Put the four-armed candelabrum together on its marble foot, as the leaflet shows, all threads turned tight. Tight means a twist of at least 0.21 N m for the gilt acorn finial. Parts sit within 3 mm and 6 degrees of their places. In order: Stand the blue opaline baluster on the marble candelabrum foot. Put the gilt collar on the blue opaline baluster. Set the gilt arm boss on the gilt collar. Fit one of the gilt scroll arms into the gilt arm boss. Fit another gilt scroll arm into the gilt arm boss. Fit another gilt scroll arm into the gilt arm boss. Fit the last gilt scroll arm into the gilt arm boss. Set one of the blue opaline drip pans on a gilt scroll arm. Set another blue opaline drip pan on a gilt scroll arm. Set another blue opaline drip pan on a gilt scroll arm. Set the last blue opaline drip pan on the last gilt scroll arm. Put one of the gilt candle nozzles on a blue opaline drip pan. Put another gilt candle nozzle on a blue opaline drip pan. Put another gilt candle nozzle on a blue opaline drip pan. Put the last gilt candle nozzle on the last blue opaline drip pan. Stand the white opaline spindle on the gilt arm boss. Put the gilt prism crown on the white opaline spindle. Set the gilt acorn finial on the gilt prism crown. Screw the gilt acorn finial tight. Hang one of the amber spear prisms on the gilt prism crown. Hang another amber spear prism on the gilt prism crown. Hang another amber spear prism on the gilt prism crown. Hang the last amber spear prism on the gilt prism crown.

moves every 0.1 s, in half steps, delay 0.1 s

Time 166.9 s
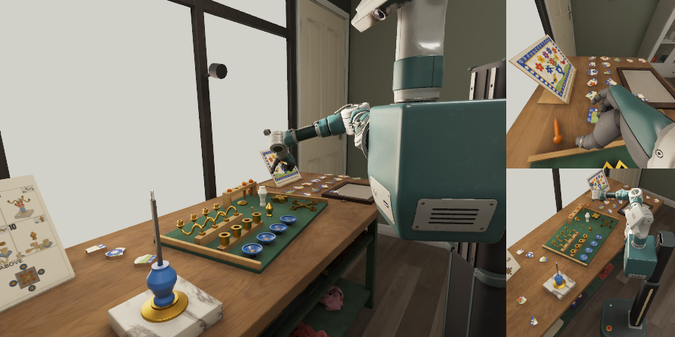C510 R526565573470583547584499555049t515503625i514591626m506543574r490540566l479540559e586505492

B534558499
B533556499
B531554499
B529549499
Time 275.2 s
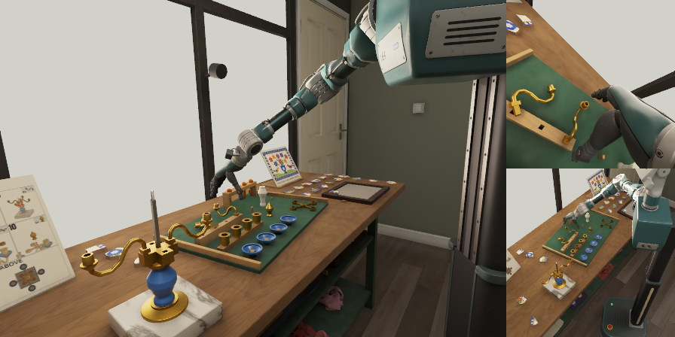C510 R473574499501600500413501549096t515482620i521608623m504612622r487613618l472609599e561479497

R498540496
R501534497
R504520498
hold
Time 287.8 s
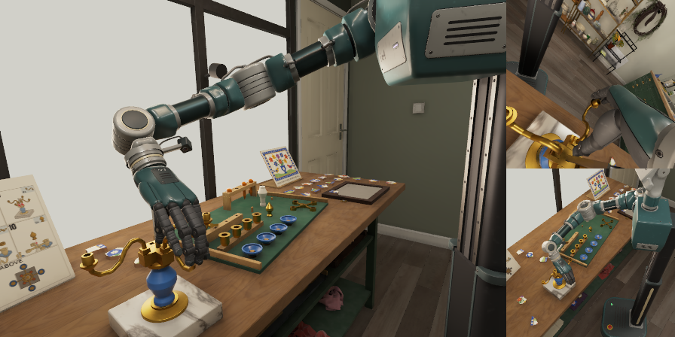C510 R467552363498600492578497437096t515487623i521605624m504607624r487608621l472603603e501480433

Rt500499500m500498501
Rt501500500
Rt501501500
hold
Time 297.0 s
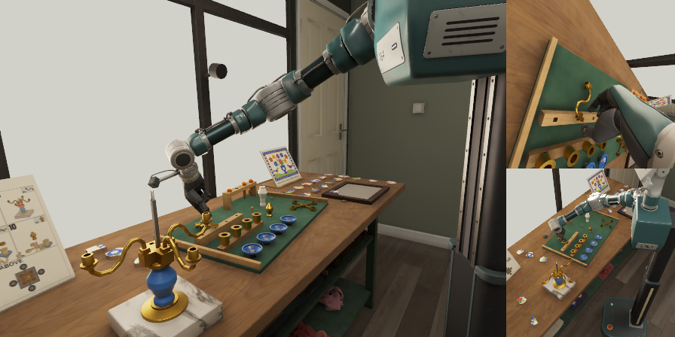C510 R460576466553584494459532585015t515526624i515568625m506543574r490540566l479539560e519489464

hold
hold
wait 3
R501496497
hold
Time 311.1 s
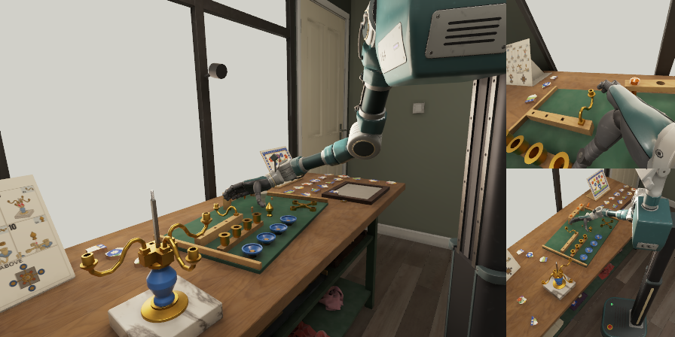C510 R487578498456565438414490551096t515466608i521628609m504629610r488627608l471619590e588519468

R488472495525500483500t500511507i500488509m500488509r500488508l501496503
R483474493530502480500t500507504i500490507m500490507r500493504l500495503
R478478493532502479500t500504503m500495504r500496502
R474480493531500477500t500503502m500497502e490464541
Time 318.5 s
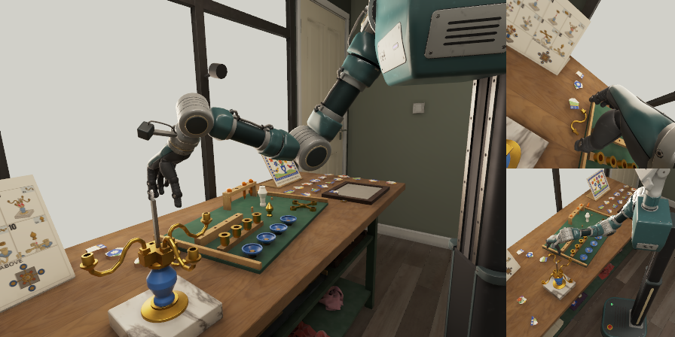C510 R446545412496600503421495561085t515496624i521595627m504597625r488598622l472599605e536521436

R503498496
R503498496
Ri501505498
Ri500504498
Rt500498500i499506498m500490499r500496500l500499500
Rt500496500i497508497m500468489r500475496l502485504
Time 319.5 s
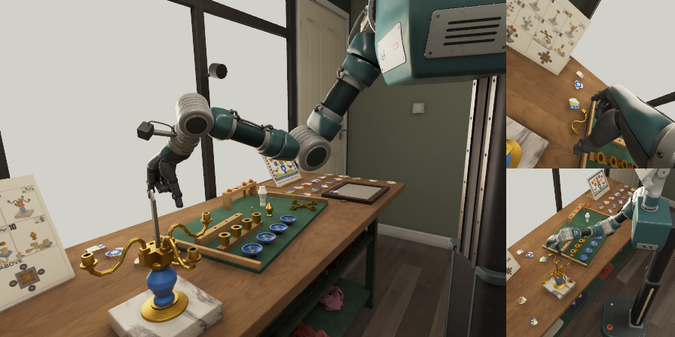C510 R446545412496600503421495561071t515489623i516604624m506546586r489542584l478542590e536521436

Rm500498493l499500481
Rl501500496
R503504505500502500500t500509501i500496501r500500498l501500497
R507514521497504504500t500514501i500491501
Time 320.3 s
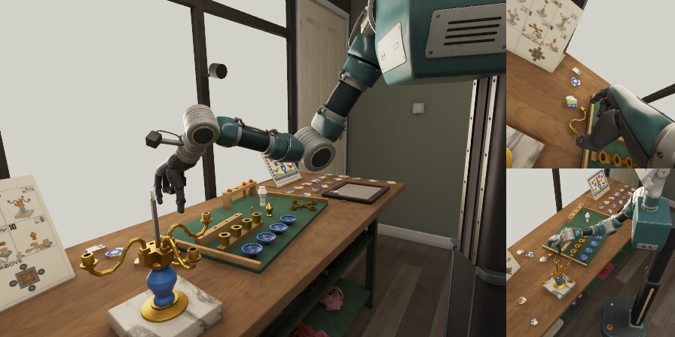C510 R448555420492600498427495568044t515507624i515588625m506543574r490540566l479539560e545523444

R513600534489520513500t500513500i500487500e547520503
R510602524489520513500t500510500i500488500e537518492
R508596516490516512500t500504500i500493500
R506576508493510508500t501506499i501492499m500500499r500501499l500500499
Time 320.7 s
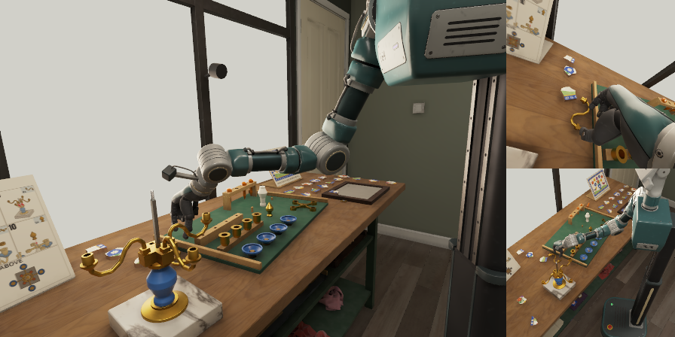C510 R450577427482598491438496578021t515521624i515573625m506543574r490540566l479539560e553527442

R504550503497506506500t500499500i499500500m500501500r500501500
R502524499t500501500i499499500
Rt501515496i501485496m500500499r500500499l501500499
Rt500501500i500500501m500500501r500500501l501500500
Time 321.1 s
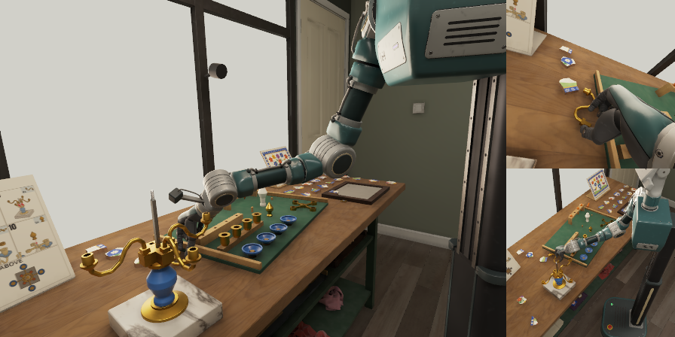C510 R450586428478597489441496581018t515524624i515569625m506544574r490541566l478539559e554528440

Rt500504500i500497500m500500501r500500501
R501504497t499494502i499506502
R499520498502500499500t500497501
R496532497
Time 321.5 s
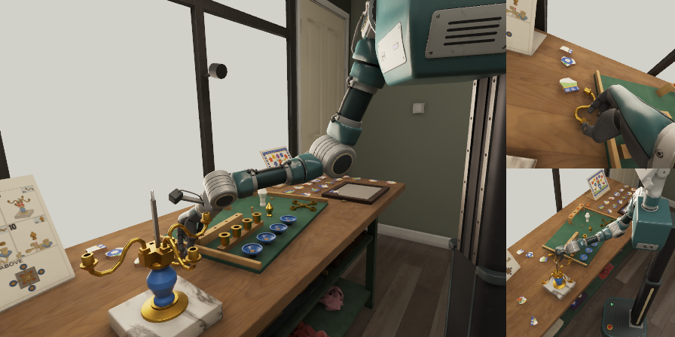C510 R450587427478597489441496581013t515528624i515566625m506544574r490540566l479539559e553528440

R498534496i500501500
R498528496
R501514497
hold
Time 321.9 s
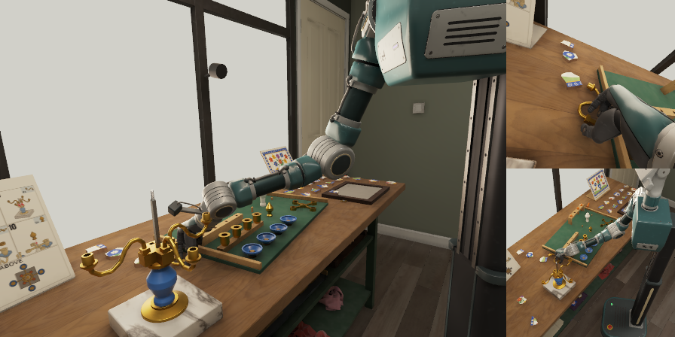C510 R449594427479597490441496581015t515526624i515568626m506544575r490540566l479539559e552528437

R502502499
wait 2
Rt500504500i500495500
Rt500505500i500494500
Rt500505500i500494500
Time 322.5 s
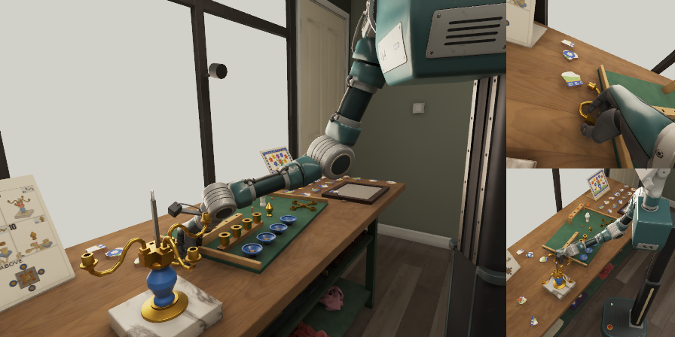C510 R450594427479597490441496581013t515527625i515565626m506544575r490540566l479539559e552528438

Rt499505500i500494500
Rt499505500i500494500
R502502499t500506500i501493500
Rt500507499i501493499
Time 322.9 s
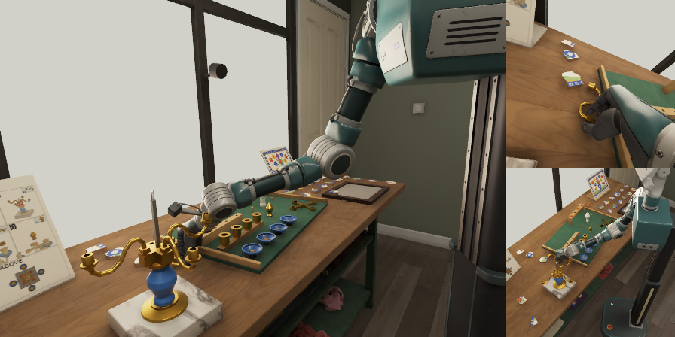C510 R449594427479597489441496581006t515530625i516558626m506544575r490540566l479539559e552528437

Rt500505499i501496499
Rt501512496i502489496m500500498r500500498l500500499
Rt501520493i503482492m500500497r500500497l500500497
Rt502522492i504480491m500500497r500500497
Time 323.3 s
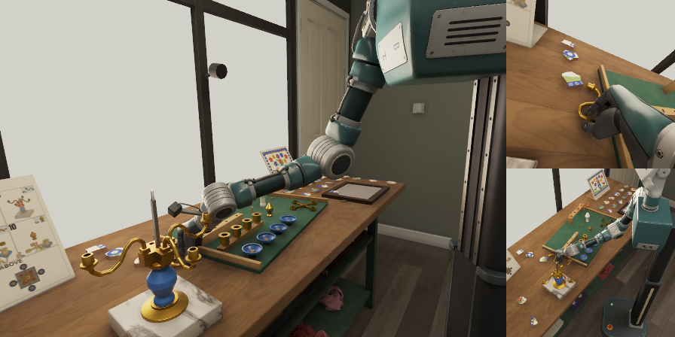C510 R450594427479597489441496581003t516532625i516556626m506544573r490540565l479539559e552528437

Rm500500497r500500497l501500497
Rm500500497r500500497
Rm500500497r500500497l501501498
Rm500500497r500500497l500501498
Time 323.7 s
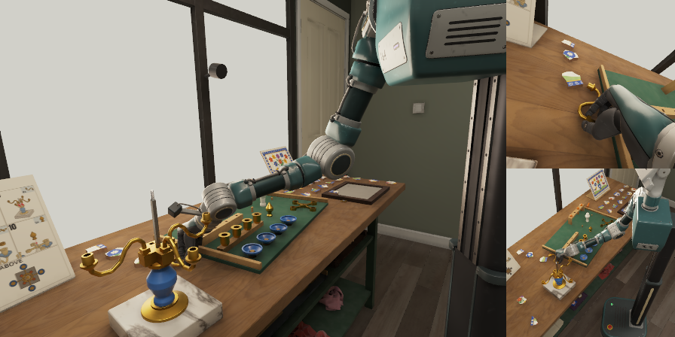C510 R450594427479597490441496581002t516532625i516555625m506544569r490540561l479539555e552528437

R502494499
R502474499m500500497r500501497l500500498
R502450504500498500500t501516494i503485494m500500497l500501498e505496522
R509434518500494500500t500510497i501491497m500500497e513492543
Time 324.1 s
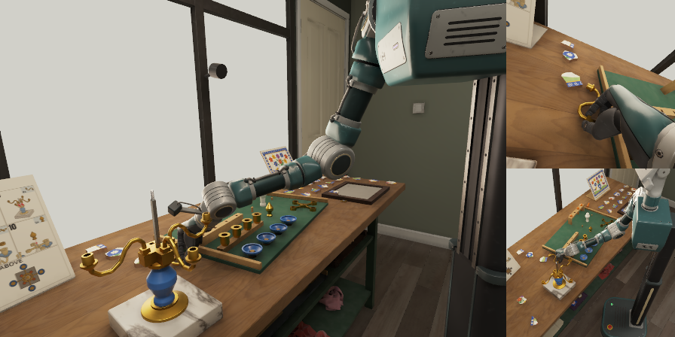C510 R450591427479597490441496581002t516533624i516556626m506544566r490541558l479540553e553528440

R517432541500486500500i501489496m500500497r500501499l500501499
R525448568500478500500t501512497i502486495m500501498l500501499
R529468586500472500500t502514496i503484494r499501499
R531482594500470500500t502516495i503482493r499501499e546462600
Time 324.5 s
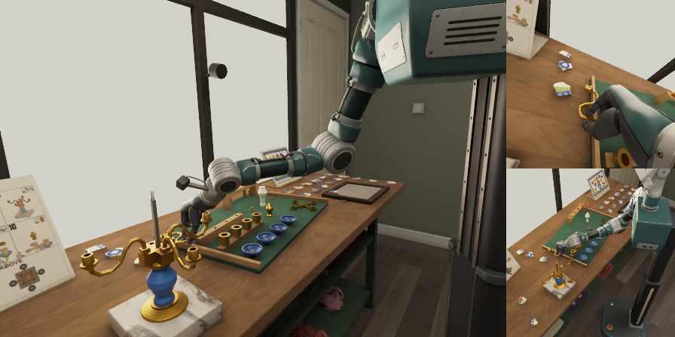C510 R454579438481597487431496573003t515533624i516557626m506545563r490542557l478542551e561524456

R532490596500470500500t502518494i503480492e543452599
R532498596498470501500t503520493i504479491e540444594
R534504595498470501500r500501500e536440585
R534506595500470500500e527434578
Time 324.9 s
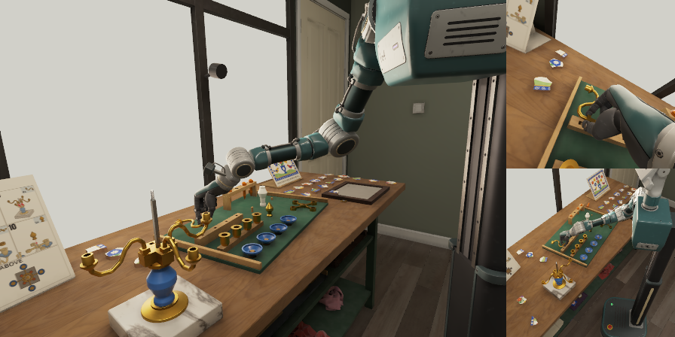C510 R461578459484597482417497555003t515533624i516557626m506545563r490542556l478542551e569513476

R534506595500470500500t502520493
R534508595500470500500
R530508588498472501500
R525506573498476501500
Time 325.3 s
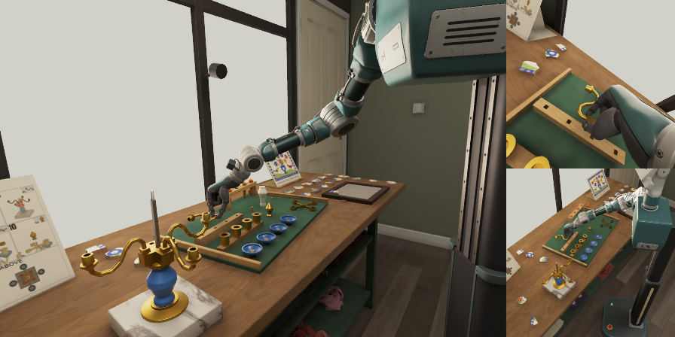C510 R469580480489597479406498535002t515533624i516557626m506545563r490543556l478542551e572498489

R522504559500482500500
R521504552500484500500t502518494i504480492e492482511
R521506552500484500500t501510498i502488496r500500499e501506497
R523508556501482502500t501509498e505528484
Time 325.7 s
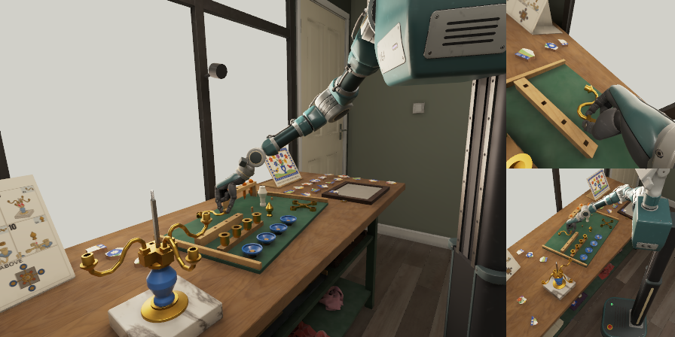C510 R473582494493597477403498522002t515534624i520556626m506545563r490543556l478542551e570492493

R523508558501482502500t504511497i498486494e501538477
R522512550498486501500t505514495i502484493e492534477
R517516541t503516494i503482493
R510510524501496502500t502519493i503481492
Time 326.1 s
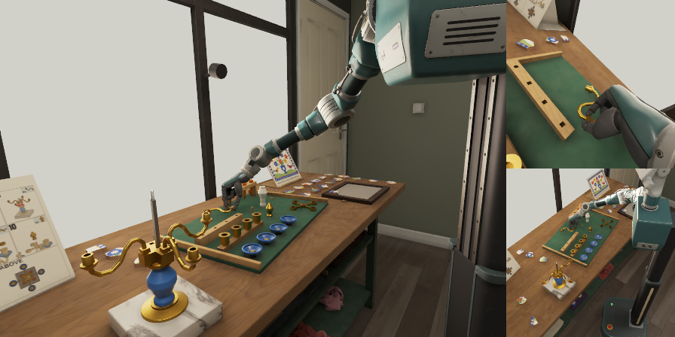C510 R478584506495597476401497512003t517533624i517556626m506545563r490543556l478542551e569498489

Rt502520493i503479491
R502496499
hold
R501498497
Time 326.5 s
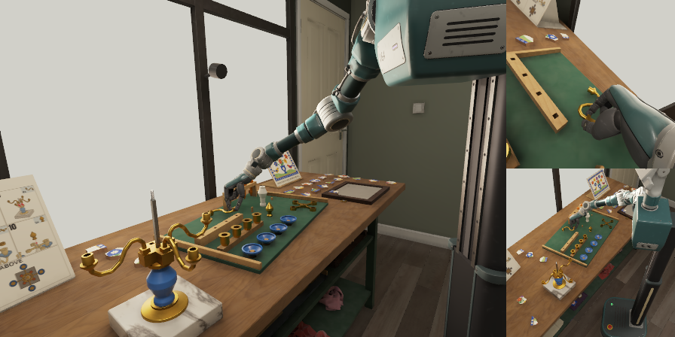C510 R479585509494597476401497510002t517534624i516557626m506545563r490543556l478542551e569499488

R503506496
R503512496
R502508495
Rt500519494
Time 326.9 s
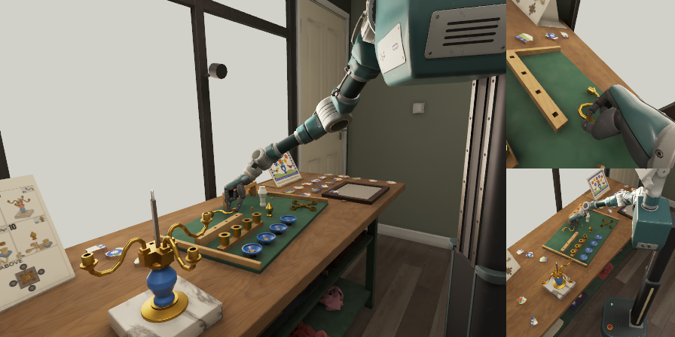C510 R479587509494597476401497510002t517534624i516557626m506545563r490543556l478542551e568500487

hold
R504498498
Rt501516494i504481492
R501498497t500507498i501492497
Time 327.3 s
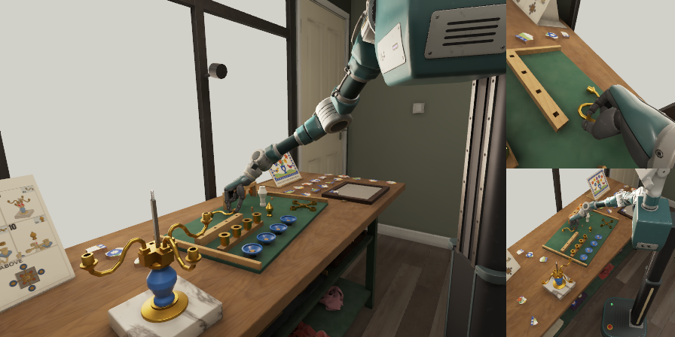C510 R479588509494597476401497510003t516534624i516557626m506545563r490543556l478542551e568500487

Rt500499500i499500500
Ri497501500
Rt502498500i499501500
Rt501498500i499502500
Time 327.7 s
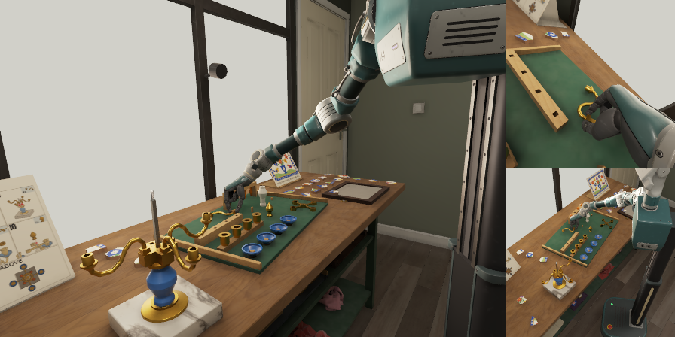C510 R478588509494597476401497510005t516532625i517559626m506545563r490543556l478542551e568501487

Rt500496500i498504499m500500501r500500501
Rt499494500i498509499m500501504r500499502l500499501
Rt499496500m500499506r500498506l501498505
Ri500504500m500498508r500499504l500499504
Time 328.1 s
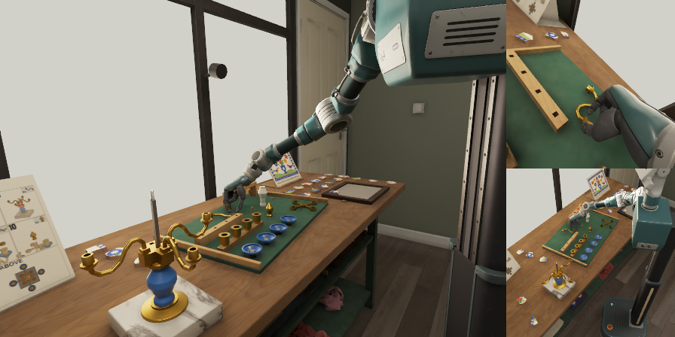C510 R478588509494597476401497510014t516527625i515565625m506546565r490542557l478541552e568501487

Rt499500500r500499506l501499506
Rm500500502r500499505
Rm500500502l501499503
Rm500500502r500500502
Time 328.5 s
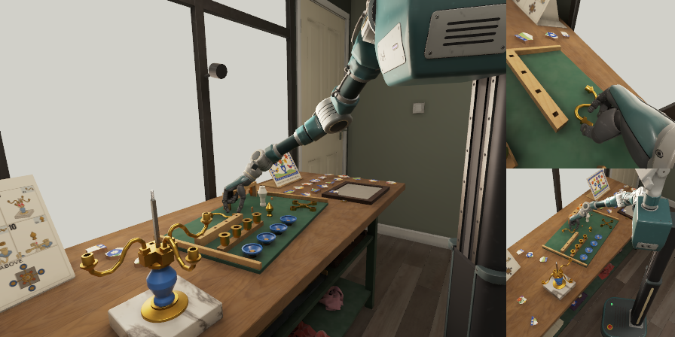C510 R479588509494597476401497510015t515526625i515568626m506544571r490540565l479539558e568501487

Rm500500502l500500501
hold
Rm500500501
hold
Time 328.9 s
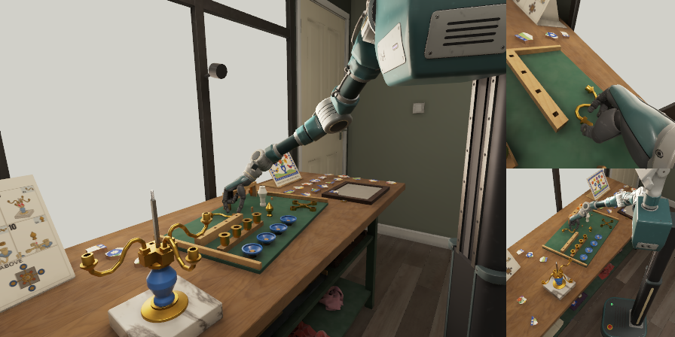C510 R479588509494597476401497510015t515526625i515567626m506543573r490540566l479539560e568501487

R502488499t500499500i500501500
R505468504
R504454507506500499500
R504458503517502498500
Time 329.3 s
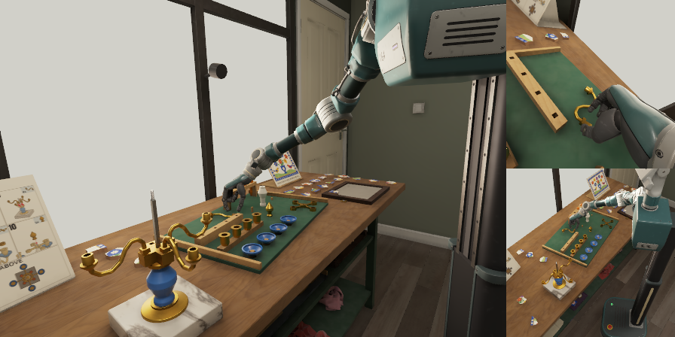C510 R479584510494597477401497510016t515525625i515568626m507543574r490540566l479539560e571497490

R502470495525504496500
R501482488528504497500
R500488482528502497500e495458521
R501496477527502495500e493474513
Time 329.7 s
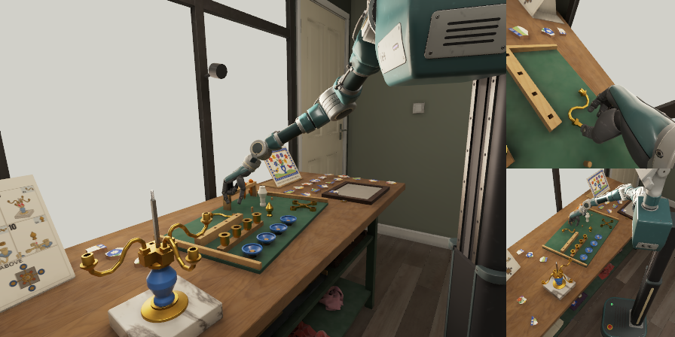C510 R479579510497600495401498512016t515525625i515568626m507543574r490540566l479539560e573487496

R501500477525502496500
R501504477528502497500
R501508481532502497500
R500512482534504496500
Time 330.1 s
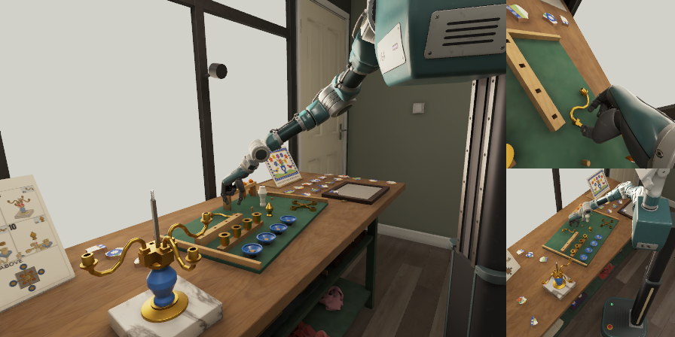C510 R479579506500599515401498512016t515525625i515568626m507543574r490540566l479539560e574490494

R499514485536504495500
R499514489534502496500
R501514493528502497500
R502512495519502497500
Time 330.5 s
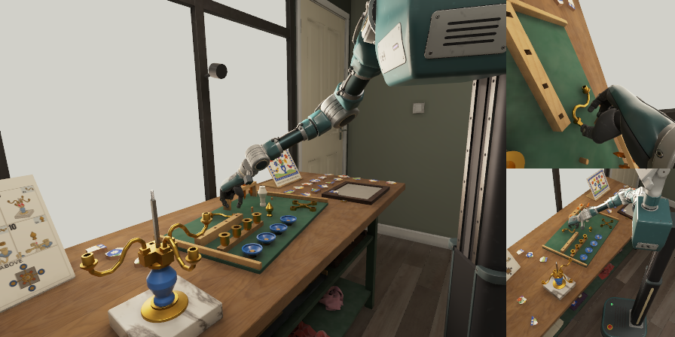C510 R478582504504592538401499514016t515525625i515568626m507543574r490540566l479539560e573499489

R503506496
R502502499503500501500
hold
hold
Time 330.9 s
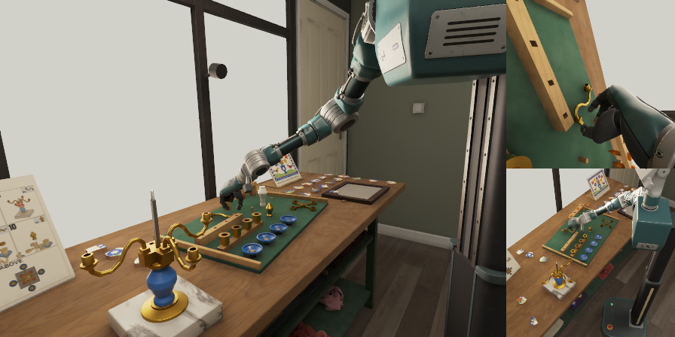C510 R479584505505590543401498515016t515525625i515568626m507543574r490540566l479539560e573501487

R503514501
R505530504
R503536505
R503530505
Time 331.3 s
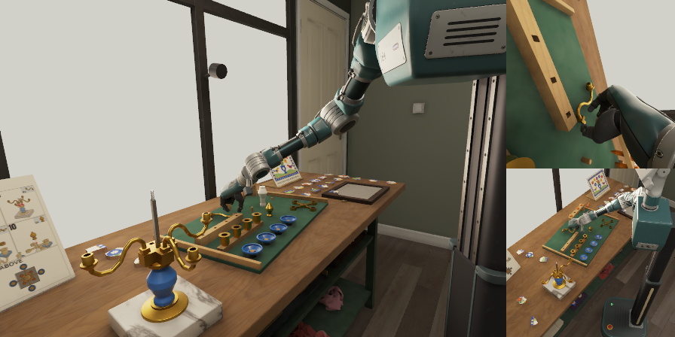C510 R479588505505590543401498515016t515525625i515568626m507543574r490540566l479539560e572503485

R503518501
hold
R502500499
Rt501500500
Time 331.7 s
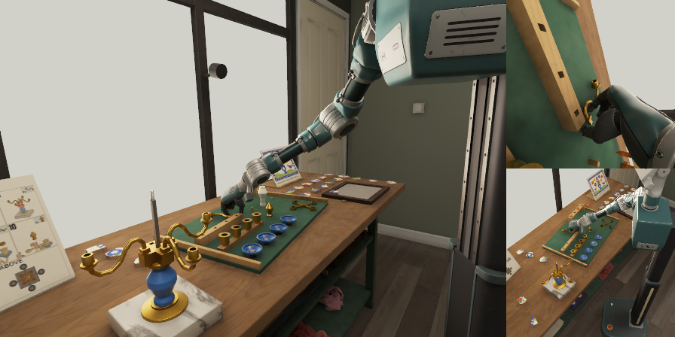C510 R479591506505590543401498515016t514525624i515568626m507543574r490540566l479539560e571504484

Rt501504500i500497500
Rt501506500i500495500
Ri500494500
Rt501506500i500494500
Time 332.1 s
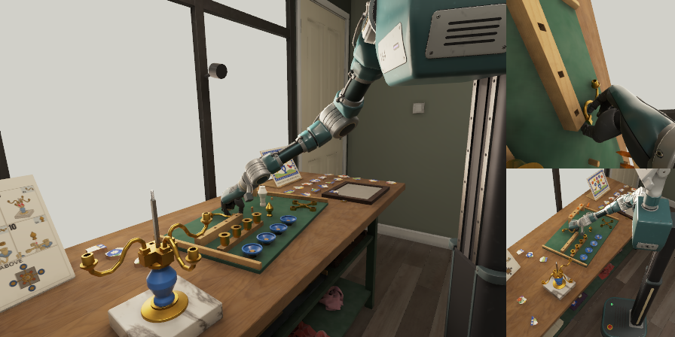C510 R479591506505590543401499515010t514528625i515564626m507543574r490540566l479539560e571504484

Rt501505500i500494500
Rt501506500i501494500
Rt501506500i501494500
Rt501503499
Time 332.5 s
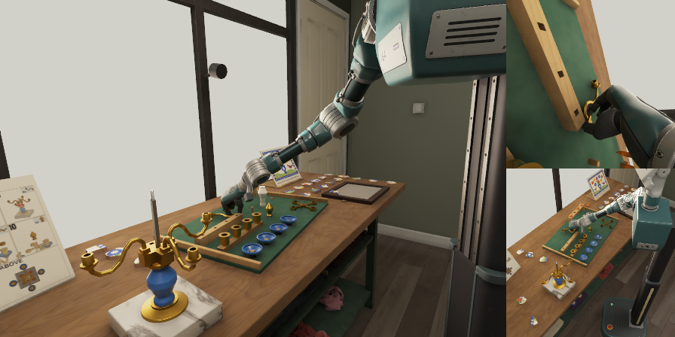C510 R479591506505590543401499515004t514532625i516558626m506543574r490540566l479539560e571504484

Rt502509497i502491497m500500499r500500499l500500499
Rt503517494i503484493m500500497r500500497l500500497
Rt503522492i504480491l501500497
Ri503480491m500500497r500500497
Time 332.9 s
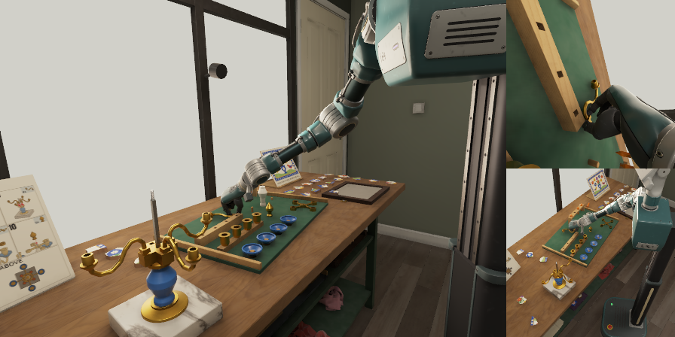C510 R479591507505590544401498515001t515534624i520557626m507543572r490540563l479539557e571504484

Rm500500497r500500497l501501498
Rt504522492m500500497l500500498
Rt506521492m500500497r500500497l500500498
R504500498t507522492m500500497l500500498
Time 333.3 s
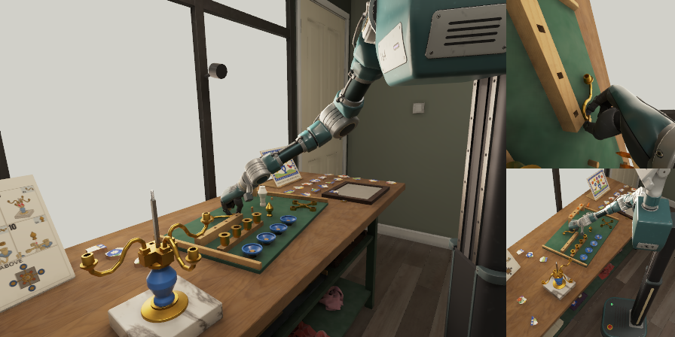C510 R479591506504590543401498514001t512533624i520555625m507543568r490540560l479540555e571505484

R504480498499500498500m500500497r500501497l500501498
R502462499496502500500
R500458500486504503500t507516495i498487495m500501497r500501498l500501498
R502468499474508502500t508510497i497492497
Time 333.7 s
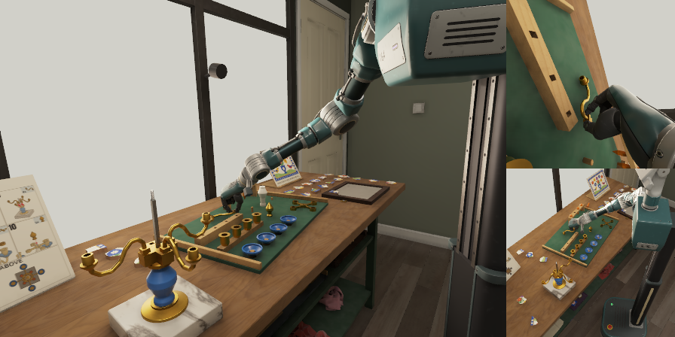C510 R479586506505592539401498516001t512534624i519556626m507544564r490541557l479541552e573501487

R502472499468510503500t508511497i498490496r499501499l500501499
R503478496464510505500t505513496i501487495m500501499l500501499
R503482494465510507500t501515496i502485495r500501499
R506484495465512507500t500517495i503483494r500501499
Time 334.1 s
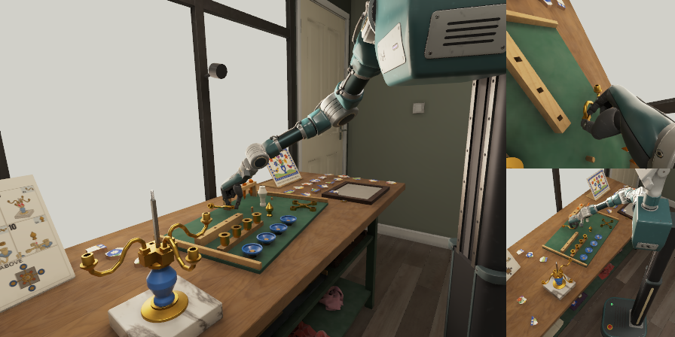C510 R479582505503599514403500524002t518534624i516558626m507545563r490542556l478542551e574494492

R507484492465512507500t500518494i503481492
R507486492465510507500t501519493i504478491
R507488492464510510500
R507488492464510510500t501519493
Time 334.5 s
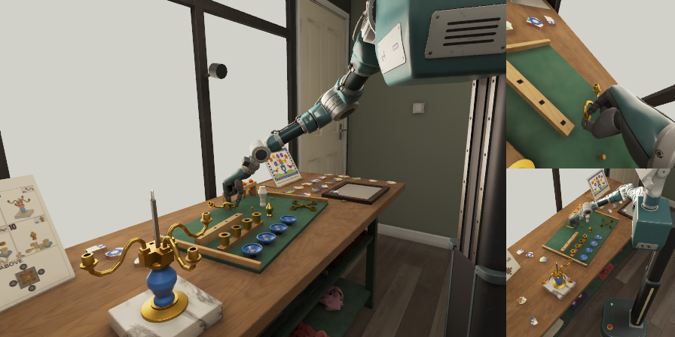C510 R480579503498599488405502532002t518535624i516558626m507545562r490543556l478542551e575489495

R508490489466510509500t500519493
R508490489467512510500
R509492486465512511500
R510494485465510511500
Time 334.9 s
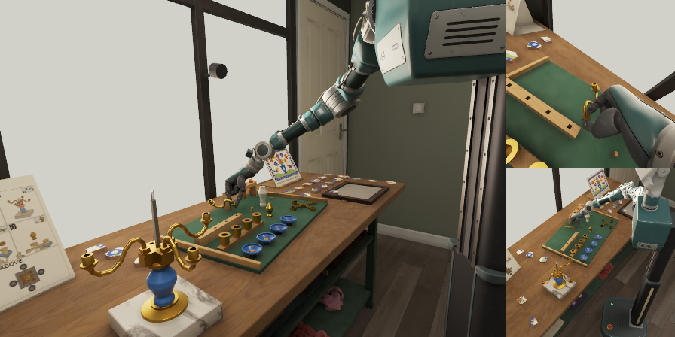C510 R481577501488593464408503539002t517535624i517558626m507545562r490543556l478542551e578489495

R510494484466510513500
R508494485466510513500
R508496485467510515500
R508498485467510515500e514542470
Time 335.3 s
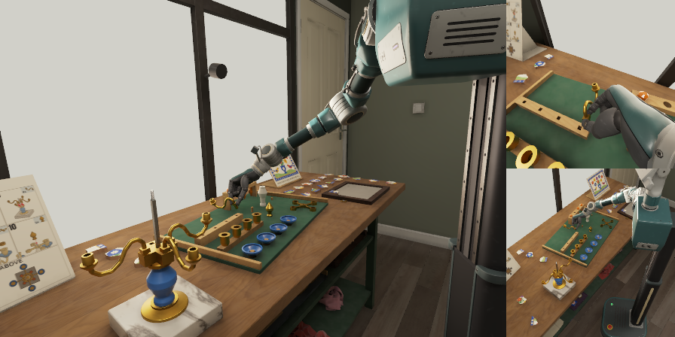C510 R482576497476579444411504545002t517535624i517558626m507545562r490543556l478542551e583497490

R510500484467510515500e509542470
R509504486470510516500e505544466
R507512487475510513500t499518493
R506514490482506509500
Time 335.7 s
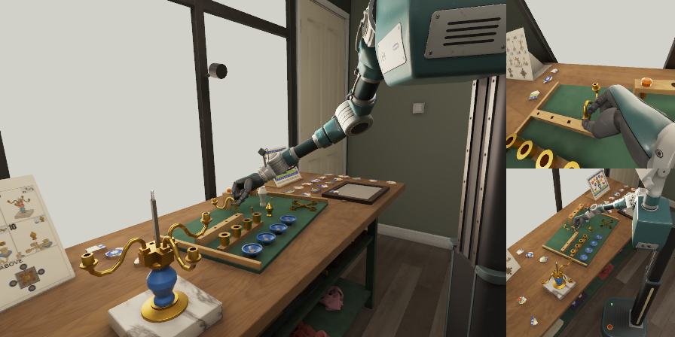C510 R483577494464562431414505550002t517535624i516558626m507545562r490543556l478542551e584505484

R503508494489502506500
Ri503477490
hold
hold
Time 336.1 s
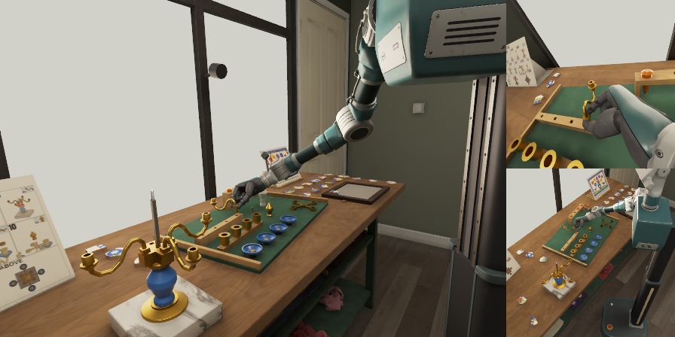C510 R483578493461558428414506551001t513535624i521557626m507545562r490543556l478542551e583508482

R504502495506506508500t504518493
R506506495510512515500t507518493
R510508493509514518500
R507506496508512516500t508518494
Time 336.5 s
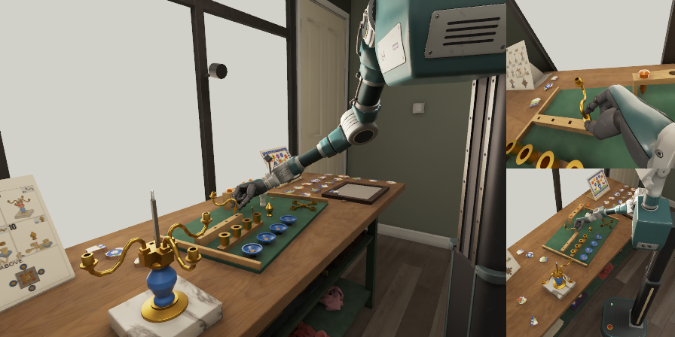C510 R483579493452558434418495556000t512536623i522556626m507545562r490543556l478542551e588512477

R505504497
R502500499502502504500t509519494
hold
hold
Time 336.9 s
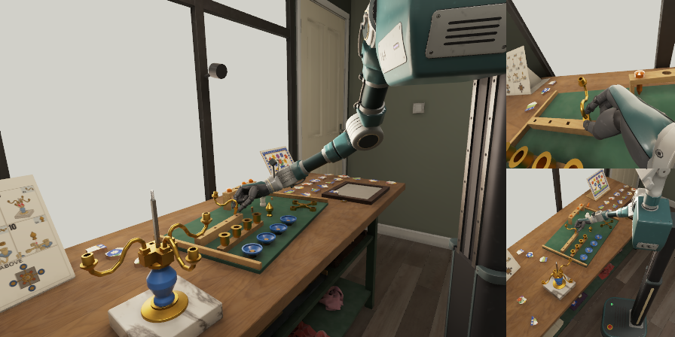C510 R483580493448558437420491559002t515534624i522556626m507545562r490543556l478542551e589514474

R503496496496506493500
R503496496493512486500
R501496497490518481500
R498496496488522477500
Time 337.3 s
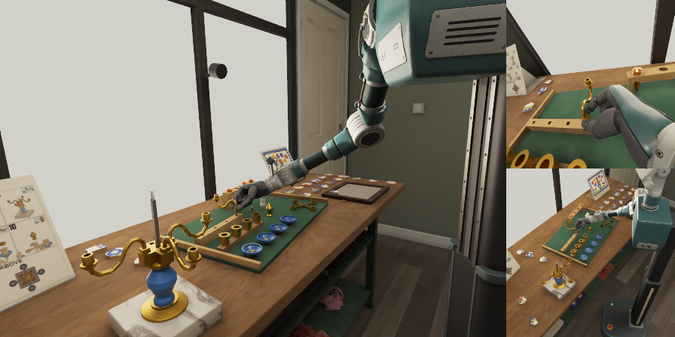C510 R483580493448559438424501565002t517534625i521556626m507545562r490543556l478542551e591510478

R500498496487522475500t506521492i499478490
R500498496488520477500
R501496497490516481500i501479490
R502496499493512486500t498521493i503481492
